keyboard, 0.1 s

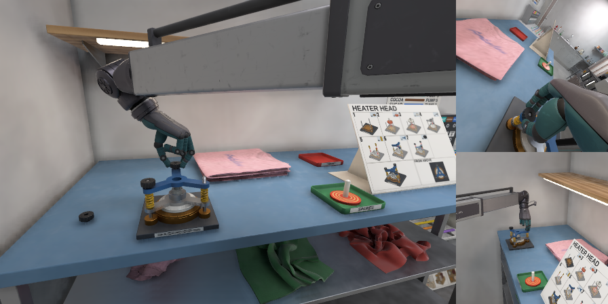R -132 175 528, 0 100 0, 99 0 15, 22, tips 15 29 122, 23 65 122, 6 66 123, -8 30 75, -17 31 66. Base. Camera 291, 1 26 96, 100 -2 0

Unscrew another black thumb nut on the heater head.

> a1 q11 x15 little -1 -1 -1
